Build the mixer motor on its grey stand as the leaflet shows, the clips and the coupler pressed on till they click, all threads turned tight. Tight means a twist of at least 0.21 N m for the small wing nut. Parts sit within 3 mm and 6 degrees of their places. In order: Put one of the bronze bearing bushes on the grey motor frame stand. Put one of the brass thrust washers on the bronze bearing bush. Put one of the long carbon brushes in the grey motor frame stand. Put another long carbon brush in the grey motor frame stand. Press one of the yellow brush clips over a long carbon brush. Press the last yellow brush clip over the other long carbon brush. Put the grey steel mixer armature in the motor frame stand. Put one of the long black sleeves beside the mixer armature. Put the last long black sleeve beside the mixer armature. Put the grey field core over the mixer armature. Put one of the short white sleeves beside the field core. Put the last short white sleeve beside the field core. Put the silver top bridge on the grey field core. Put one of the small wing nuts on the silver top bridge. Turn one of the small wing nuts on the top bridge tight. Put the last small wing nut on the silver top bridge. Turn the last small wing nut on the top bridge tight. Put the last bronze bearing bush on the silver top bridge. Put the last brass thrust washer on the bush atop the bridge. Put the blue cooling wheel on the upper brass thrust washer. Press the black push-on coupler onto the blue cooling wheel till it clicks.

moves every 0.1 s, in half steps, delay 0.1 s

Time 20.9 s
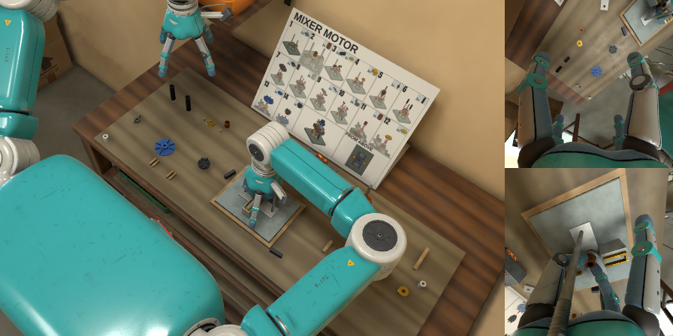C557 R518744386500600500403500525009t500489622i582500619m500511622r418500619e562686329 L473684439499600500577500436126t500573623i573500623m500427623r427500623e403642433

R492500501
hold
hold
R500498497
R504500495
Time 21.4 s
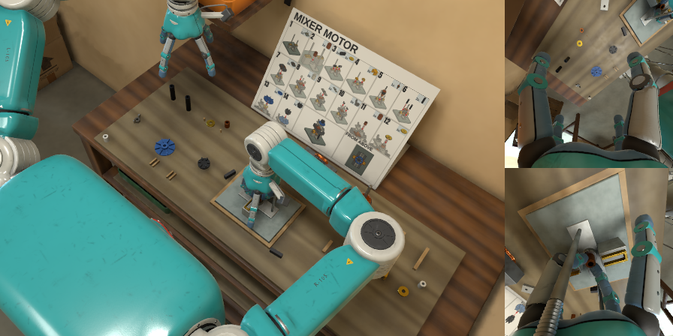C557 R517745387500600500403500525009t500489622i582500619m500511622r418500619e562686330 L473684439499600500577500436126t500573623i573500623m500427623r427500623e403642433

hold
hold
hold
R501498498
R501500498
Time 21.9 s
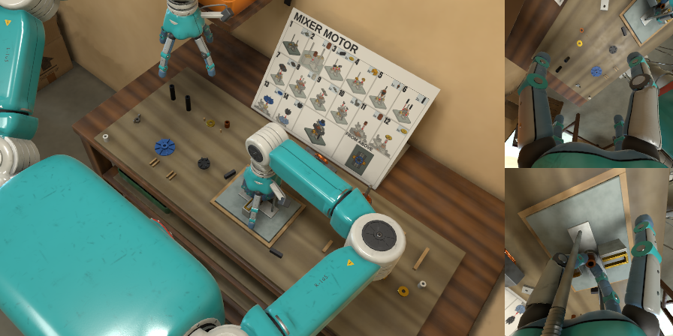C557 R518745386499600500403499525009t500489622i582500619m500511622r418500619e562686329 L473684439499600500577500436126t500573623i573500623m500427623r427500623e403642433

hold
hold
hold
R498498499 L500474497
L500446497
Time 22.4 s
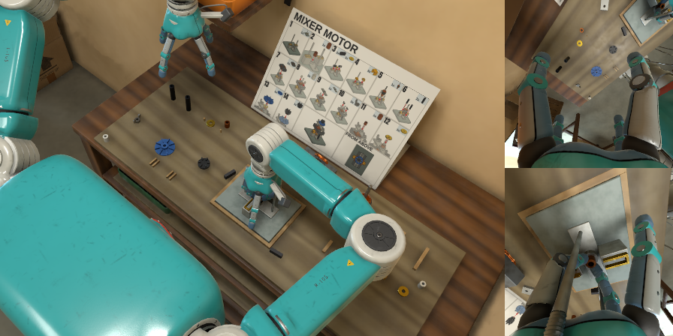C557 R518745386499600500403499525009t500490622i582500619m500512622r418500619e562687329 L473684439499600500577500436126t500573623i573500623m500427623r427500623e403642433

L500418497501500498500
L497402497
L497394497e526460462
L498398496e529452449
L498416496e528456450
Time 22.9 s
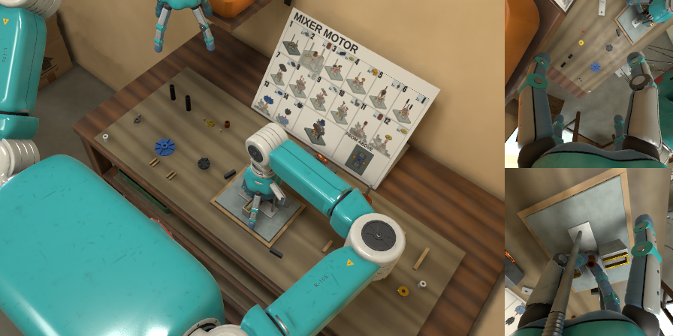C557 R518745386500600500403500525009t500490622i582500619m500512622r418500619e562687329 L473663440500600500577500437126t500573623i573500623m500427623r427500623e407635427

L498440496e520468462
L498470499500500500500e511484480
hold
hold
hold
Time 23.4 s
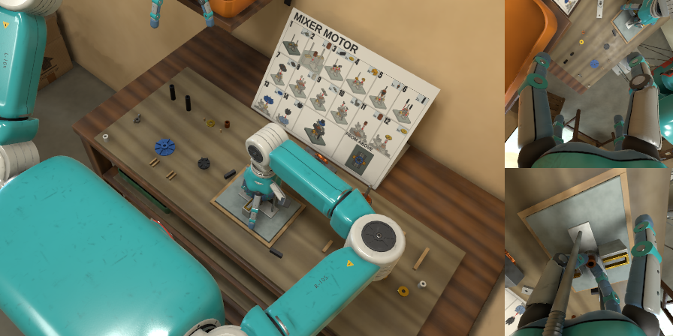C557 R518745386499600500403499525009t500490622i582500619m500512622r418500619e562687329 L473650439500600500577500437126t500573623i573500623m500427623r427500623e411628419

L498496499
hold
Li501500499r499500499
Li507500497r493500497
Li514500493r486500493
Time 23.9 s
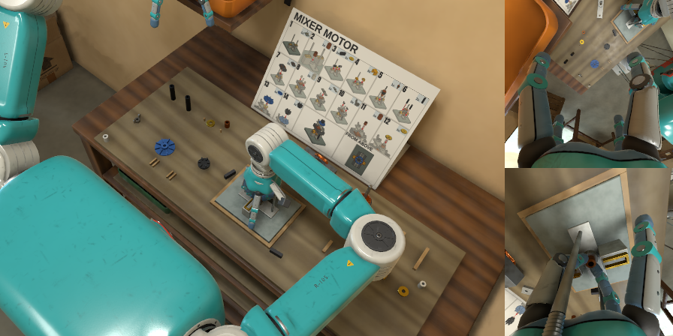C557 R518745386499600500403499525009t500490622i582500619m500512622r418500619e562687329 L473650439500600500577500437126t500573623i573500623m500427623r427500623e411628419

Li514500492r486500492
Li514500491r486500491
Li511500492r489500492
Li509500493r491500493
hold
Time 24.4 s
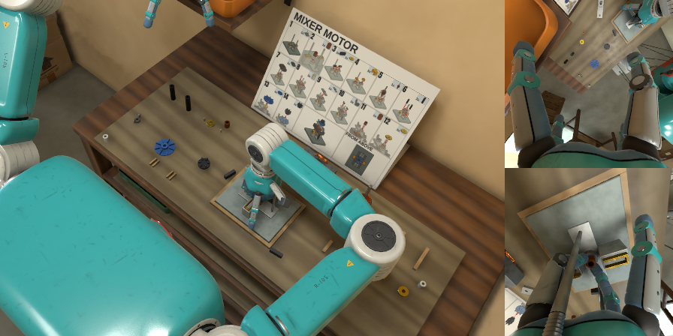C557 R518745386499600500403499525009t500490622i582500619m500512622r418500619e562687329 L473650439500600500577500437126t500573623i591500613m500427623r409500613e412628419

Lr497500497
Rt500504498m500493497 L491498485500502500500t500492500m500509500
Rt500501500m500499500 L478498467500508500500t500488500m500512500e464482491
Rt500498500m500501500 L470518457500514500500t500489500m500511500e446484497
Rt500497500m500503500 L473554460500516500500t500491499m500510499e442504514
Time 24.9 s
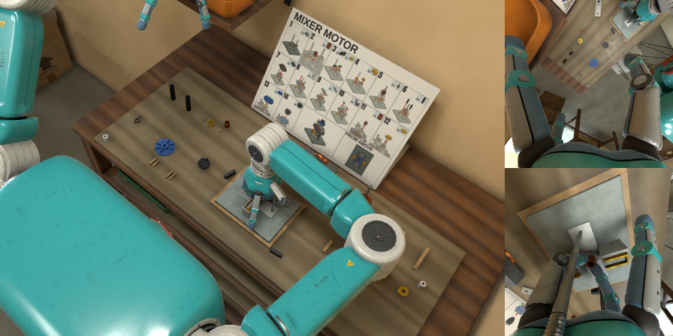C557 R518745386499600500403499525010t500489622i582500619m500512623r418500619e562687329 L472650436500600500576500435117t500566624i596500609m500435624r404500608e408627419

R500486500t500496499m500503499 L483588476500518500500t500493500m500511500e452522528
R500464500 L495604493500520500500t500495500m500511500e466530532
R510440500500496500500t500498500i503500498m500502500r497500498 L500608500500522500500t500495500m500512500e479532532
R524426502500488500500t500498501i508500494m500502501r492500494 L500608500500522500500t500494500m500512500e485540537
R550430505500480500500t500498501i511500492r489500492 L502610501498520499500t500493500m500512500
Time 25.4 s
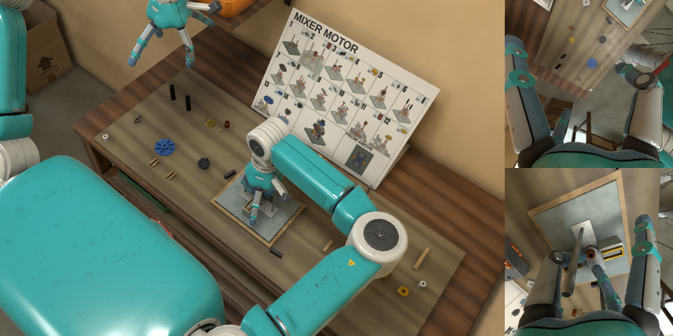C557 R519739386499600500403499524018t500485622i582500619m500516622r418500619e563683329 L468673431500600500563500422091t500555623i596500609m500450623r404500608e397631425

R575450507500472500500i510500493r490500493 L503608503498520499500t500492500m500512500
R589470498500468500500i508500494m500501500r492500494 L502608501500520500500t500492500m500512500
R592480480501466498500i505500496r495500496 L502608501500522500500t500492500m500512500
R584486458501466498500e535492438 L502608501500522500500t500490500m500511500e509536523
R573490439500466500500i502500498r498500498e537492427 L502608501501520498500t500488500m500506500e515536520
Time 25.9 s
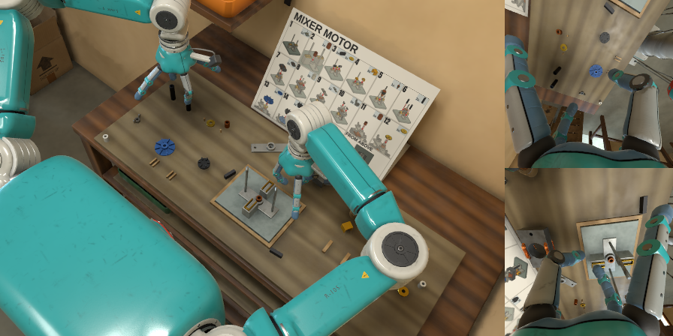C557 R538727386500600500400500499021t500483623i595500610m500517623r405500610e568678320 L469703432500600500546500411062t500543623i596500609m500467623r404500608e397643434

R565496427500466500500 L503608500501520498500t500488500m500505500e518542522
R561498423500466500500 L502608501500520500500t500488500e522546523
R559498422498466499500i502500498r498500498 L510604510500522500500t500492497i499500501m500514495r501500501e529548521
R560498420498466499500 L524596527500520500500t500497500i501500500m500501500r500500501e539554519
R549504434500472500500 L542574547501520498500t500498500e548552514
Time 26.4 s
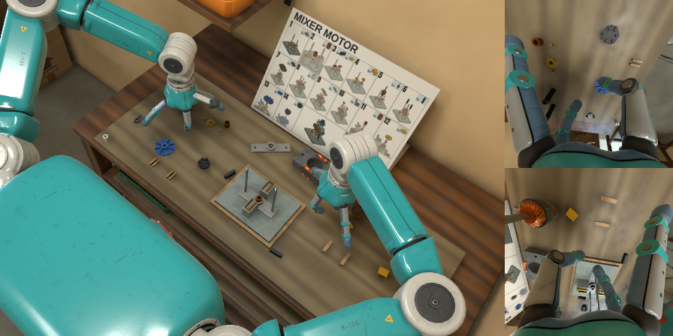C557 R556726367500600500405500467021t500483623i594500610m500518623r406500610e577677298 L470733433500600500528500404036t500526623i596500609m500477623r404500608e403654440

R530516460500482500500 L558546568501520498500e553548507
R512520482 L558524571500518500500e553542502
R504510495500498500500 L544512554500514500500i501500499e540532499
R498500499 L527502530501510498500e524520499
R497496497 L511498512e511506499
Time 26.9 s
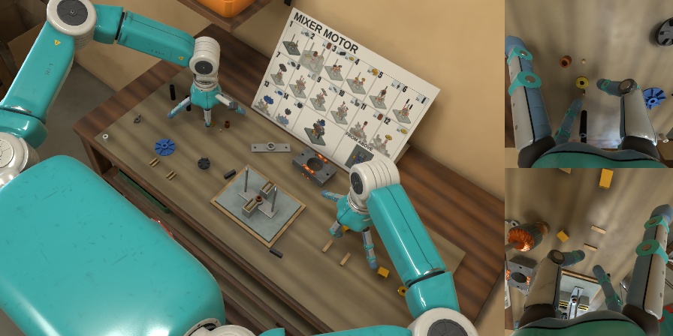C557 R564730358500600500411500454021t500483623i594500610m500518623r406500610e579678287 L483746448499600500511500401035t500524623i595500610m500476623r404500609e416666441

hold
hold
hold
hold
hold
L497492497
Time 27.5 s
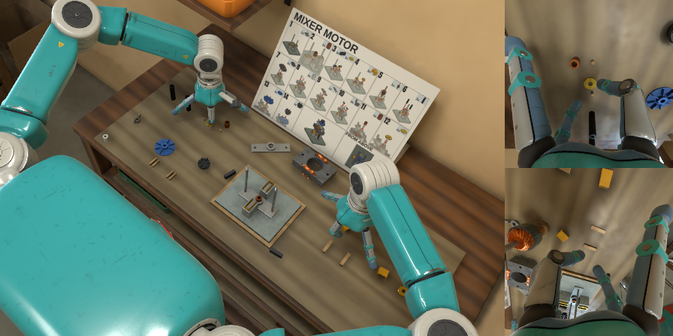C557 R564730358500600500411500454021t500483623i594500610m500518623r406500610e579678287 L484746450500600500509500400035t500524623i595500610m500476623r404500609e417667441

hold
hold
hold
hold
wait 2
L500514497
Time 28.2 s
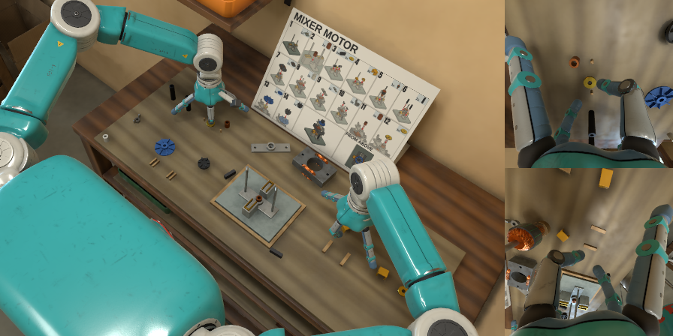C557 R564730358500600500411500454021t500483623i594500610m500518623r406500610e579678287 L484746450500600500510500400035t500524623i595500610m500476623r404500609e417667441

L497532497
L497538497
L498534499
L498522499
hold
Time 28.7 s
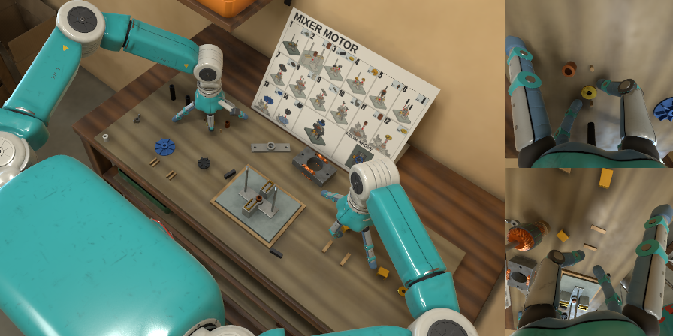C557 R564730358500600500411500454021t500483623i594500610m500518623r406500610e579678287 L484754450500600500509500400034t500524623i595500610m500476623r404500609e418671442

hold
Lm500499500
L498502499t500501501
L498500499m500498501
L498498499
Lt500502501
hold
L498498499
hold
Lt500497500m500503500
Lt500495500m500505500
hold
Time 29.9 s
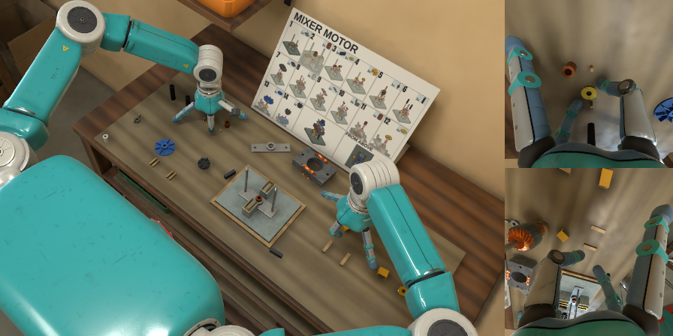C557 R564730358500600500411500454021t500483623i594500610m500518623r406500610e579678287 L484754450500600500509500400034t500524623i595500610m500476623r404500609e418671442

Lt500495500m500506500
Lt500495500m500506500
Lt500495500m500506499
Lt500495500m500507499
Lt500495500m500508499
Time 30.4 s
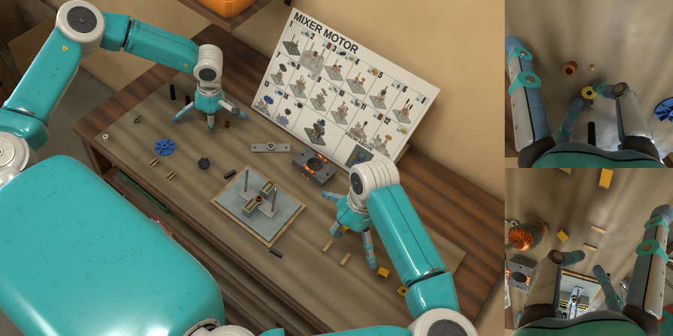C557 R564730358500600500411500454021t500483623i594500610m500518623r406500610e579678287 L484753450500600501510501400024t500516623i595500610m500478624r404500609e418671442

Lt500500499m500507499
Lm500507499
Lt500497499i501500499m500505498
Lt500493498i499500500m500510495r502500501
Lt500492498i498500502m500510495r504500503
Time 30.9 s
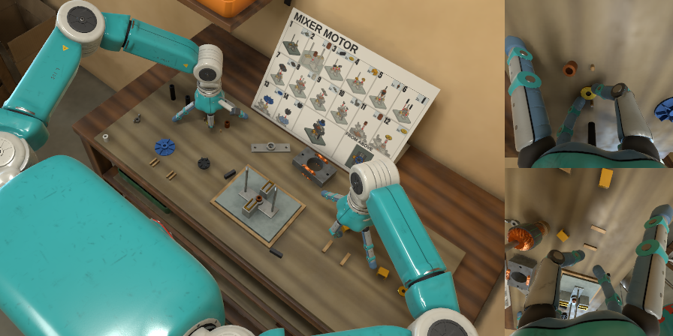C557 R564730358500600500411500454021t500483623i594500610m500518623r406500610e579678287 L484753450500600501510501400017t500514623i595500610m500483624r404500609e418671442

Li497500502r505500504
L498500499t500496498i498500502r505500504
Lt500495497i497500502m500509495r505500504
Lt500494497i495500504m500510495r505500504
L498496499t500493496i495500504m500512494r506500504
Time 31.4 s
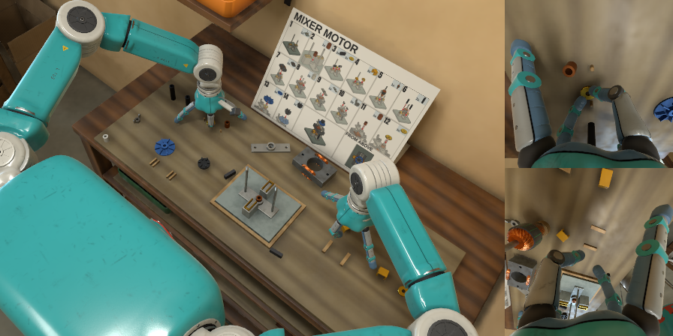C557 R564730358500600500411500454021t500483623i594500610m500518623r406500610e579678287 L484753450500600500510500400010t500509622i591500613m500486622r410500614e418671442

L501478493500498500500i494500504r506500504
L507454482500496500500i497500502r506500504
L519436458500494500500r506500503
L529432436500490500500i498500501
L538430425500488500500
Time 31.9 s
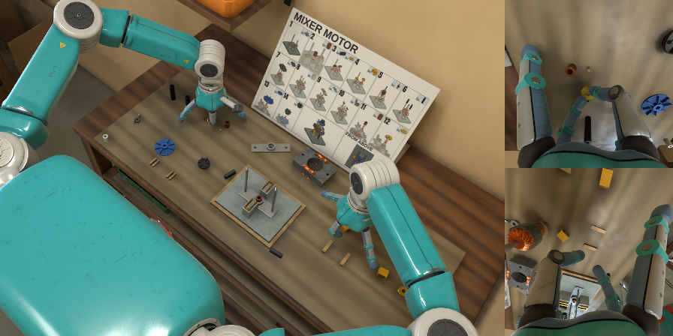C557 R564730358500600500411500454021t500483623i594500610m500518623r406500610e579678287 L486746446500600500512500401010t500509622i585500618m500486622r418500619e419667441

L537432424500488500500r504500502e534456471
L537430424500488500500i497500502e534456468
L537430424498488499500e535460467
L537430424497488500500
L535432425499488502500i499500500
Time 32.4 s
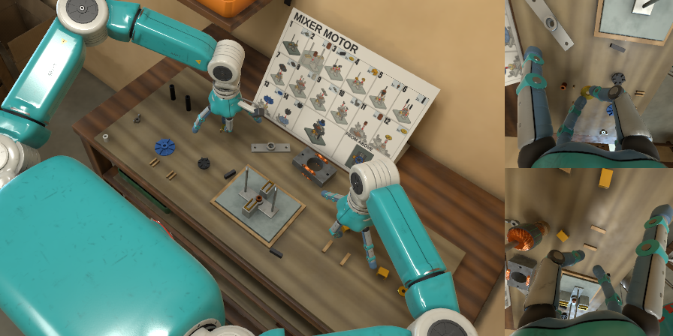C557 R564730358500600500411500454021t500483623i594500610m500518623r406500610e579679287 L496728426500600500523500403010t500509622i581500620m500486622r424500622e427655433

L538432422500490500500i501500499r501500500
L539438421500490500500
L541450415500488500500i498500501
L544466412500488500500
L545490410500488500500e554490443
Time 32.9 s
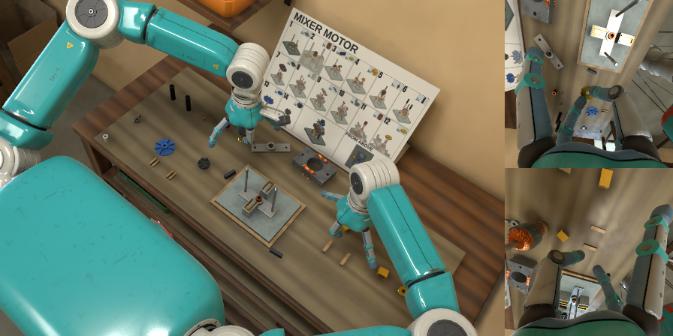C557 R564730358500600500411500454021t500483623i594500610m500518623r406500610e579679287 L507712405500600500534500406010t500509622i581500620m500486622r425500622e438647421

L543514413500488500500e554502446
L529552436500490500500e546520466
L516584464498492499500e534534487
L506600487
L501598496
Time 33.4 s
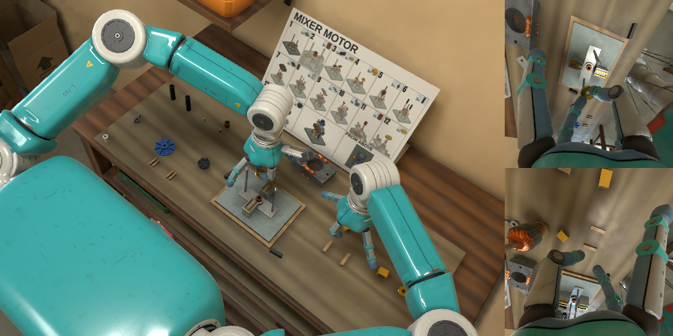C557 R564730358500600500411500454021t500483623i594500610m500518623r406500610e579678287 L517721387500600500543500410010t500509622i578500621m500486622r425500622e451650411

L498578499
L498554499
L498526499
hold
hold
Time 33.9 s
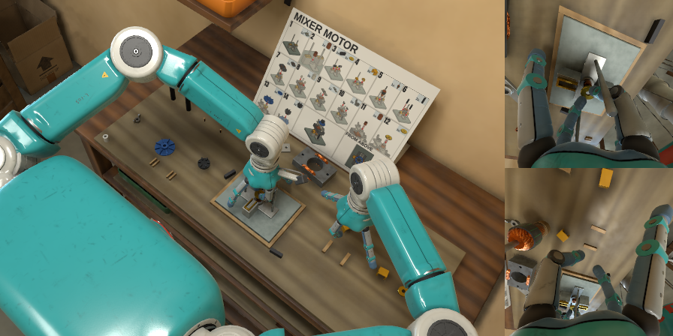C557 R564730358500600500411500454021t500483623i594500610m500518623r406500610e579678287 L517739386500600499543499410010t500509622i578500621m500486622r425500622e455659412

hold
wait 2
L500504500
L500510500
L500514500
L498512499
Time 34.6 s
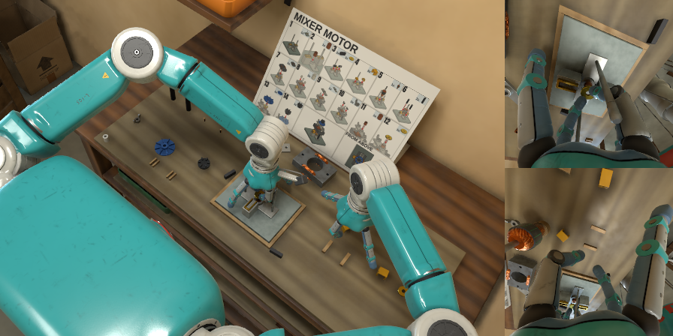C557 R564730358500600500411500454021t500483623i594500610m500518623r406500610e579678287 L517740387500600499543499410010t500509622i578500621m500486622r425500622e455660412

L498508499
L498504499
hold
hold
L498498499
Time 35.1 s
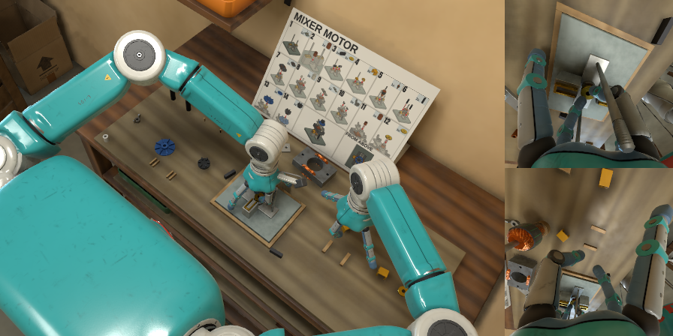C557 R564730358500600500411500454021t500483623i594500610m500518623r406500610e579678287 L517743387500600499543499410010t500509622i578500621m500486622r425500622e455661412

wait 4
L498500499
hold
hold
L498498499t500495497i501500499m500510495r498500499
Lt500502499i508500495m500503498r491500495
L498496499t500509500i511500493m500495500r483500490
L498492499t500512501i513500491m500492501
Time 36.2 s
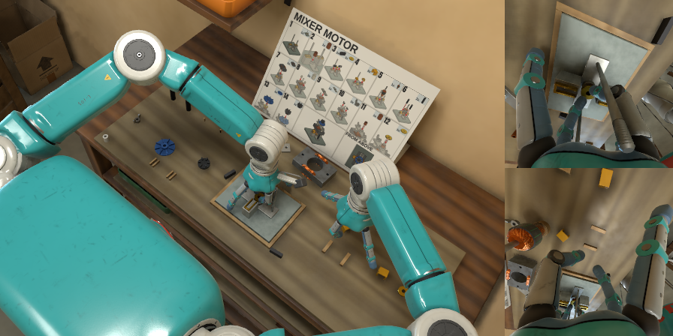C557 R564730358500600500411500454021t500483623i594500610m500518623r406500610e579679287 L517743387500600499543499410011t500511622i582500619m500487622r421500620e455661412

L498472499i512500491m500491502r489500493
L498448499r493500495
L498418499r495500496
L497396500i503500498m500499500
L492386504502496501500
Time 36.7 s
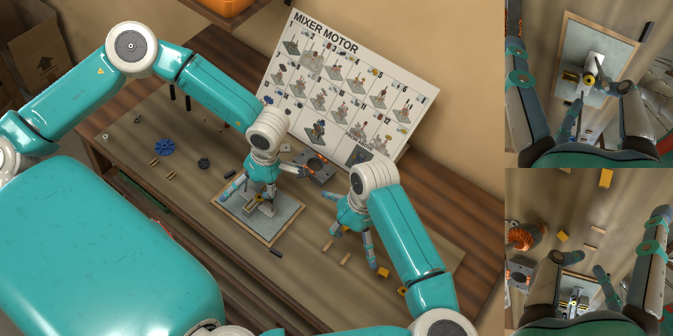C557 R564730358500600500411500454021t500483623i594500610m500518623r406500610e579678287 L517730387500600499543499410030t500522623i595500609m500478623r405500610e453656412

R496498499500498500500 L483392512502490501500r499500499e468444495
R480506496500492500500 L461418532500478500500e449446515
R458514494500484500500 L436450553500466500500
R435522494500476500500 L421488567500458500500
R421528492500470500500 L418514572500456500500
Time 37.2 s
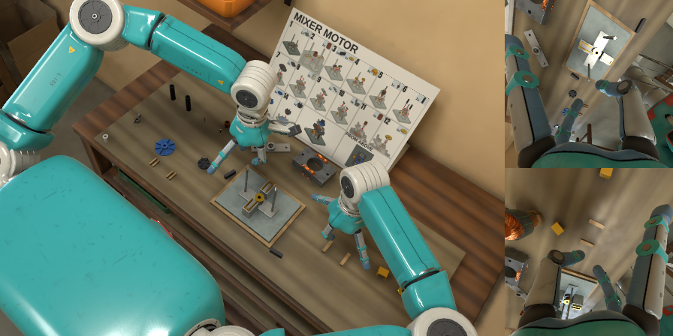C557 R558732357500600500415500447021t500483623i594500610m500518623r406500610e579679288 L507709395500600500560500420030t500522623i597500608m500478623r404500609e441642415

R415532490500466500500 L419526571500456500500
R415530490500466500500 L417528569500458500500e423492538
R414530489500466500500 L416530571502458501500
R418530490500468500500 L417528569502458501500
R434524492500474500500 L419528571500458500500
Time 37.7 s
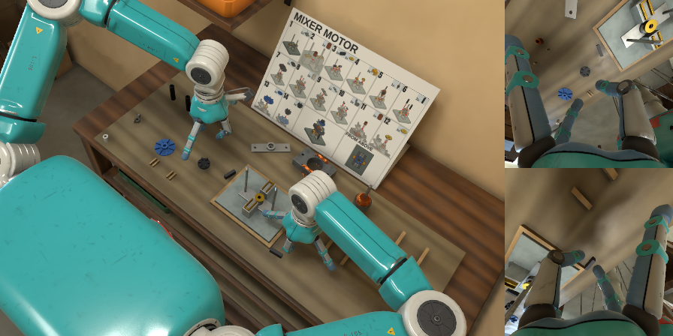C557 R536741355500600500436500423021t500483623i594500610m500518623r406500610e578684295 L485717415500600500587500450030t500522623i597500608m500478623r404500609e420639427

R453516495500482500500 L418528572500456500500
R477506497500490500500 L417528569500456500500e424508518
R493500496 L417528569500458500500e425510513
L419526571502458501500e427516513
L420528569500460503500e431520511
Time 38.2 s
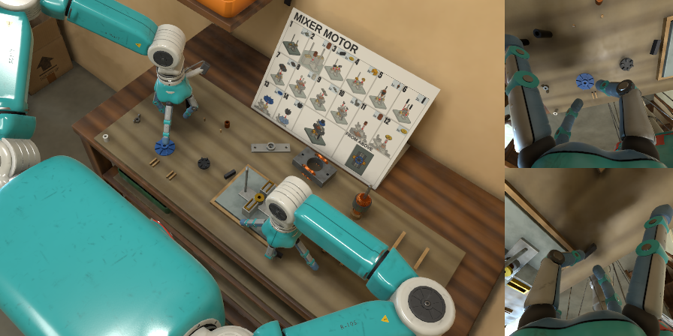C557 R527744354500600500445500416021t500483623i594500610m500518623r406500610e577688301 L463726434500600500599500488030t500522623i597500608m500478623r404500609e398642433

L437522555500468500500e447516505
L457514537500476500500
L478504518
hold
L498498499
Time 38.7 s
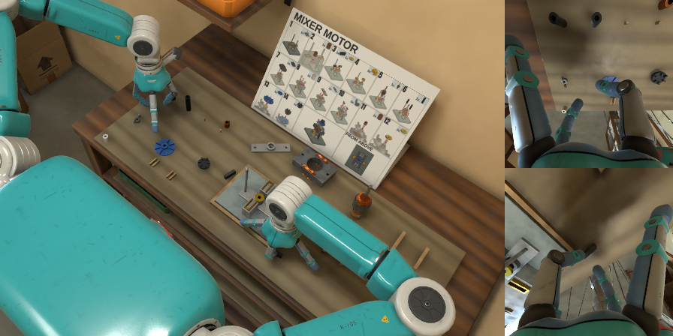C557 R527744354500600500445500416021t500483623i594500610m500518623r406500610e577688301 L450730445500600500600500510030t500522623i597500608m500478623r404500609e386646435

hold
R498498499
hold
R498500499
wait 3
Lt500502501i499500501m500498501r501500501
Lt500514504i493500505m500486504r506500505
Lt500531505i485500511m500467505r515500511
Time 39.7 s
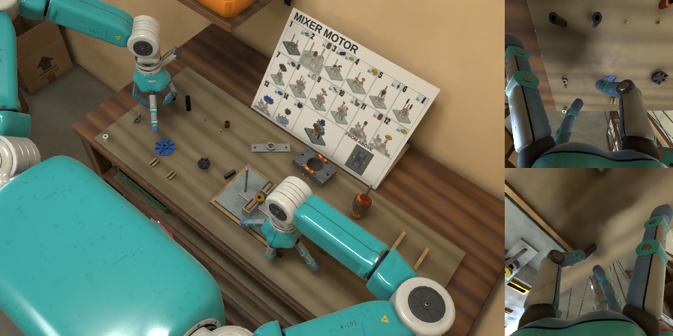C557 R527745354500600500445500416021t500483623i594500610m500518623r406500610e577688301 L450730444500600500600500510031t500522623i596500608m500478623r404500609e386646435

Lt500541501i480500513m500456501r520500513
Lt500536496i482500510m500461496r518500510
Lt500523495i488500506r512500506
hold
hold
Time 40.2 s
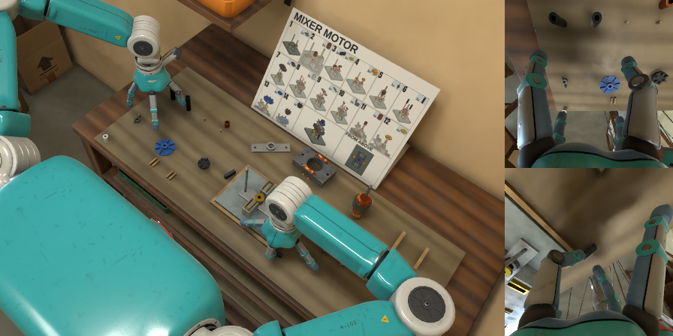C557 R527745354500600500445500416021t500483623i594500610m500518623r406500610e577688301 L450730444500600500600500510123t500568624i575500622m500432625r425500622e386646435

hold
hold
hold
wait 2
R497512500 Lt500492500i491500500m500508500r509500500
R496526499 Lt500488500i488500500m500512500r512500500
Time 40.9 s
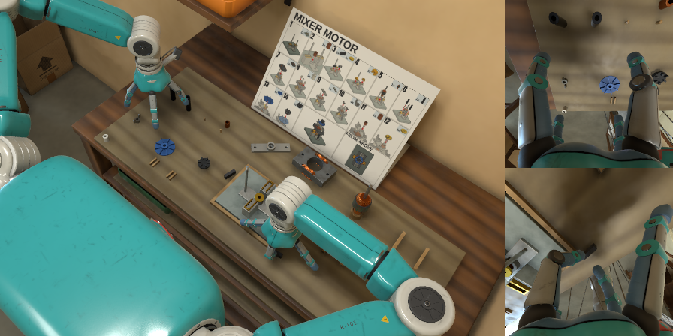C557 R527745354500600500445500416021t500483623i594500610m500518623r406500610e577688301 L450730444500600500600500510126t500573623i573500623m500427623r427500623e386646435

R496532499 Lt500489500i489500500m500511500r511500500
R498528499 Lt500491499i490500499m500510499r510500499
R498516499 Lt500494500i489500500m500511500r511500500
R498504499 Lt500495500i489500500m500511500r511500500
Lt500495500i488500500m500512500r512500500
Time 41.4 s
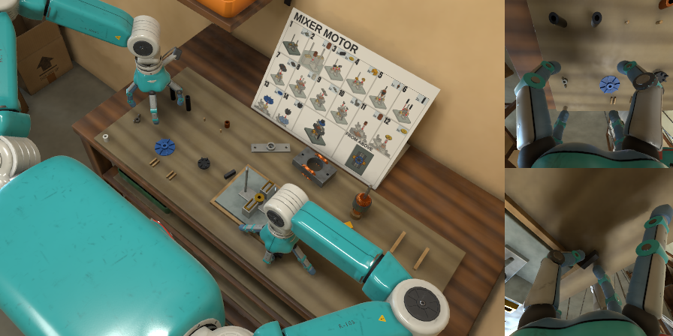C557 R527752354500600500445500416021t500483623i594500610m500518623r406500610e577692302 L450730444500600500600500510100t500557623i556500623m500444623r444500623e386646435

Lt500494500i488500500m500511500r511500500
Lt500492500i488500500m500512500r511500500
Rt500504500i502500498m500496500r498500498 Lt500492500i488500500m500512500r512500500
Rm500495500 Lt500491500i488500500m500512500r512500500
Rt500504500 Lt500492500i488500500m500512500r512500500
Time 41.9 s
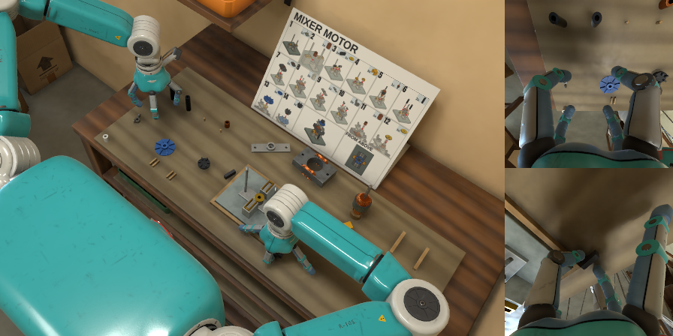C557 R527752354500600500445500416020t500483623i594500610m500517623r406500610e577692302 L450730444500600500600500510074t500548623i540500623m500460623r460500623e386646435

Rt500504500m500495500 Lt500489500i487500500m500513500r513500500
Rt500504500m500495500 Lt500488500i494500500m500508500r508500500
Rt500504500m500495500 Lt500488500i494500500m500506500r506500500
Rt500505500m500495500 Lt500487500i496500500m500504500r504500500
Rt500505500m500494500 Lt500497499i493500498m500506498r506500498
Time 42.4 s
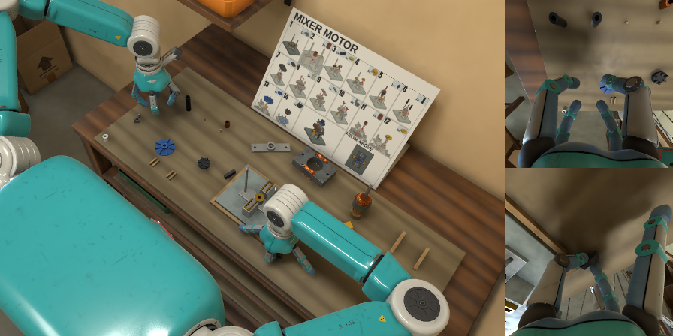C557 R527752354500600500445500416007t500490623i594500611m500510623r406500611e577692302 L450730444500600500600500510044t500532623i526500623m500475623r474500624e386646435

Rt500503498i502500498m500494497r498500498 Lt500495498i489500496m500511496r511500496
Rt500507494i499500500m500487491r501500500 Lt500498499i498500499m500502499r502500499
Rt500512491i497500502m500480486r503500502 Lt500494499i496500499m500504499r504500499
Rt500513492i495500504r505500504 Lt500492498i494500498m500506498r506500498
Ri496500503m500482488r504500503 Lt500500501i504500502m500496502r496500502
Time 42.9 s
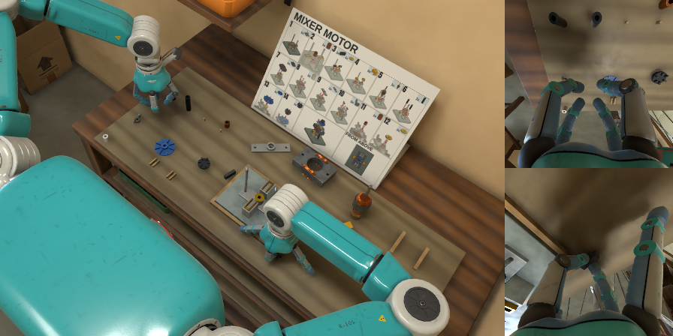C557 R527752354500600500445500416003t500491622i591500613m500507623r409500613e577692302 L450730444500600500600500510029t500524622i518500621m500482621r482500622e386646435

Ri497500502r503500502 Lt500501502i506500502m500494502
Ri498500501 Lt500503502
Rr501500500
hold
R498494499 Lr499500500
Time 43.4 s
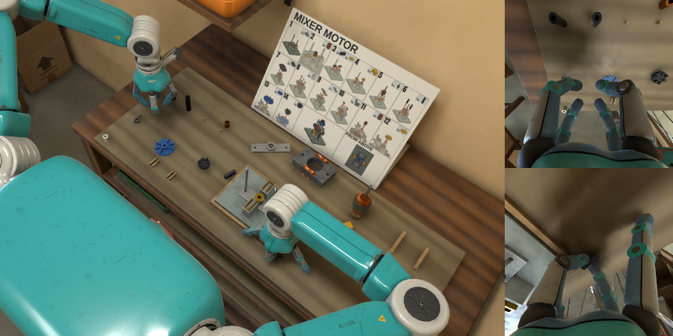C557 R527752354500600500445500416003t500491622i582500619m500507623r417500619e577692302 L450730444500600500600500510031t500523623i522500623m500478623r478500623e386646435

R497474500500506500500
R492452504500518500500
R479432513501540498500
R465420521500558500500
R460414524500568500500e480446546 Le500498500
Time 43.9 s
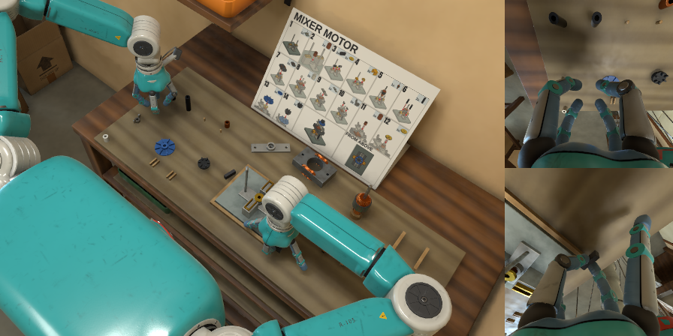C557 R525743355500600500433500426003t500491622i581500620m500507623r419500620e576688304 L450730444500600500600500510031t500523623i522500623m500478623r477500623e386646435

R461416525500570500500
R465418533500568500500
R470424543500568500500
R485436560500570500500
R500454575500570500500
